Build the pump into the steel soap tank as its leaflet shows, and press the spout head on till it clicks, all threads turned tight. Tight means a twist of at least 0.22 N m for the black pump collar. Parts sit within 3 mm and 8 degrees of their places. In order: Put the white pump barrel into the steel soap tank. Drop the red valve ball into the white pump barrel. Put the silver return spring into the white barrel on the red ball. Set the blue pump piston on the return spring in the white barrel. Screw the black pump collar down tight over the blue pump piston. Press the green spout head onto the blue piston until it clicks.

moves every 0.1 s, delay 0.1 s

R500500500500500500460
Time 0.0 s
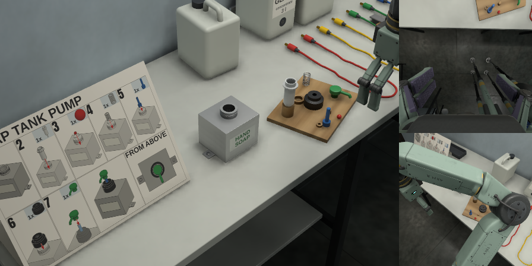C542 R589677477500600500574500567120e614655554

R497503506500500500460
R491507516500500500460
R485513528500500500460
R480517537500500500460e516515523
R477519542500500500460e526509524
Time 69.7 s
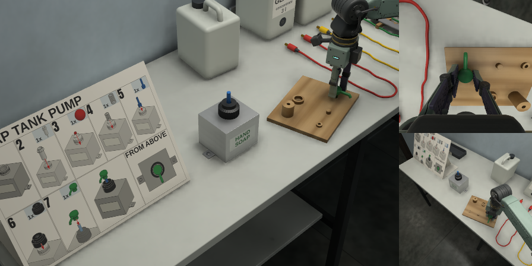C542 R586739563500600500447500415030e674686585

hold
hold
hold
R499490500
R498478499
R495464497500502500500
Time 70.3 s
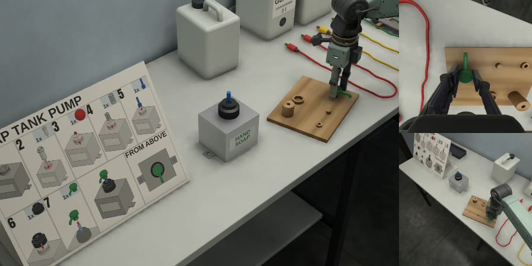C542 R586738563500600500447500415029e674685584

R490457494500504499500
R480457488500505499500
R472463483500504500500
R464472479500504500500
R459479476500504500500e454485491
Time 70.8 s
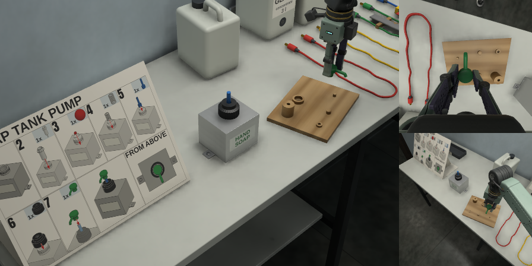C542 R578717558500600500441500419029e663673582

R457486475501504500500e453489489
R457489475501505501500
R456488474500505501500
R457488475500504501500
R456489474500504501500
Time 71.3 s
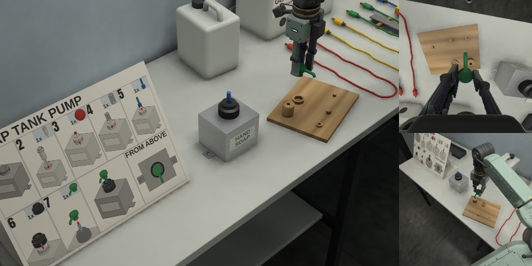C542 R555708545501600500435501424029e638666574

R456489474500504501500
R456488475500504501500
R456489475501505501500
R455489474501505501500
R457489475500504501500
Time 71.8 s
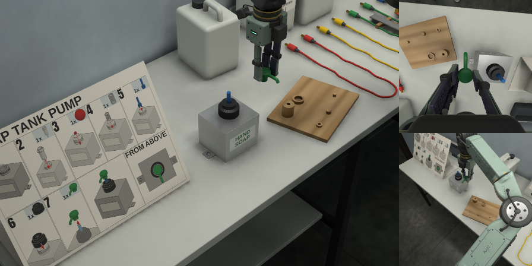C542 R531702531501600500429500430029e614662559

R459491477500504501500
R464495480501504501500
R478503488501503501500
R492509497
R499508502
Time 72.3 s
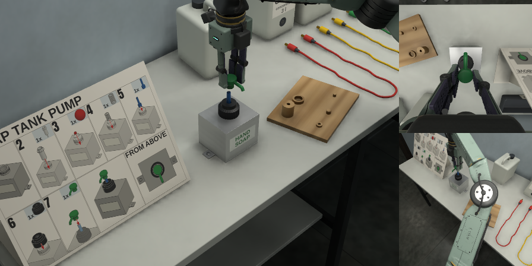C542 R512699519500600501424501435029e596663541

hold
hold
hold
R501503501500499500500
R501505501500498500500
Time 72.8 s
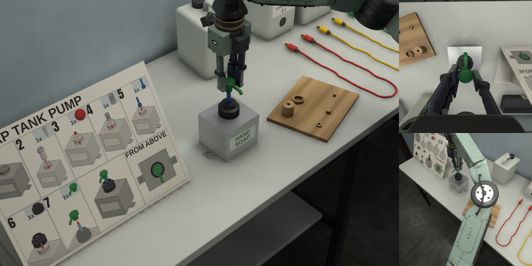C542 R512701520500600500424500435029e597664542

R501507501
R500507500
R500507500
R500509500
R500511501499500499500
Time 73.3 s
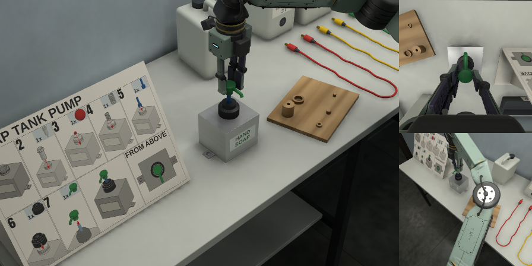C542 R512703520499600500425500434029e597665543

R500512501
R499514500
R499515500
R499515500
hold
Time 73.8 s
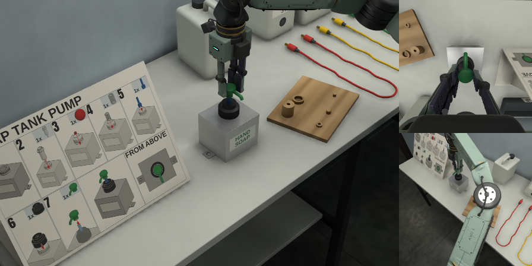C542 R512705520500600500425499434029e597666544

hold
R499503501
R500496501
R500492500
R500491500
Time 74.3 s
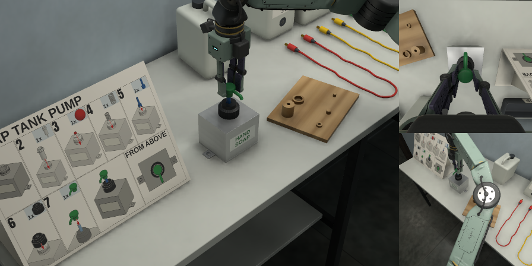C542 R512704520501600499425500434029e597666543

R500495500
hold
hold
R500502500
R500505500
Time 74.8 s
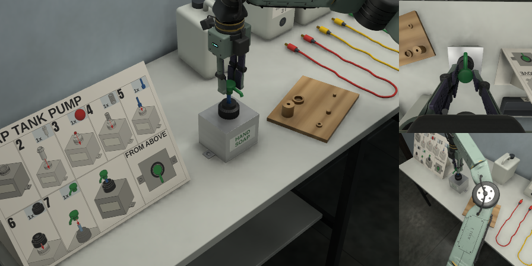C542 R512702520500600500425500434029e597665542

R500506500
R500505500500500500516
R500503500
hold
hold
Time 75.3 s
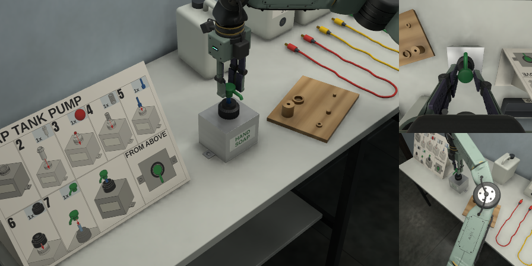C542 R512705520500600500425500434038e597665543

hold
hold
R500498500
R500488500
R501475499
R504462495
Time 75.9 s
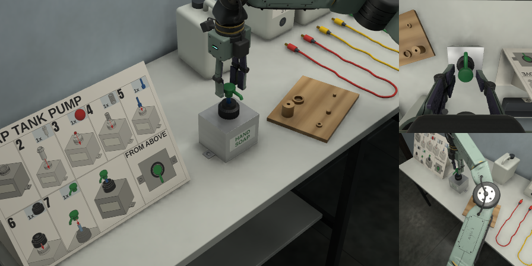C542 R512703520500600500425500434046e597665542

R509456490
R518466479
R526480471
R524492474
R516498482
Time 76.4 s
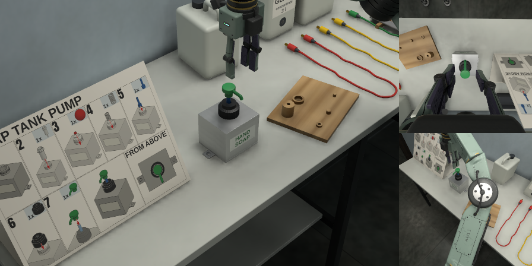C542 R520685512500600500425500434046e600656539

R508501491
hold
hold
hold
hold
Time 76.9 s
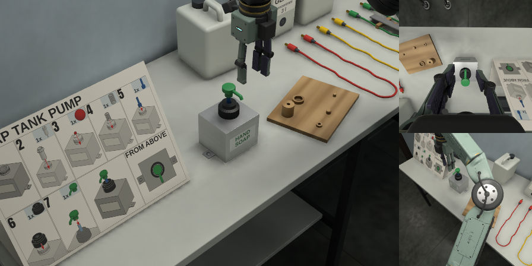C542 R524685507500600500425500434046e602654541

R500500500
hold
hold
hold
hold
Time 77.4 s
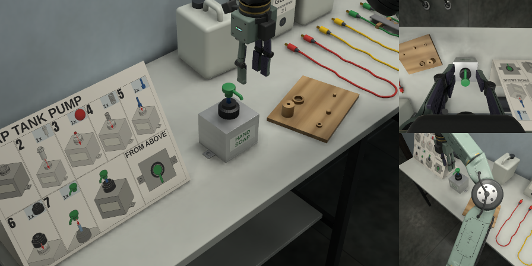C542 R524685507500600500425500434046e602654541

hold
hold
hold
hold
hold
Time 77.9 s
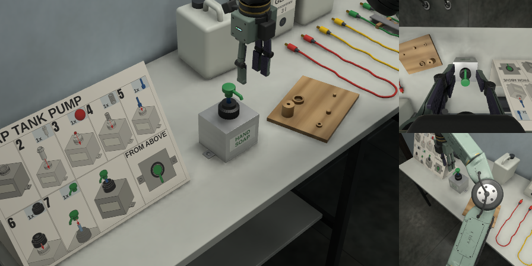C542 R524685507500600500425500434046e602654541

done
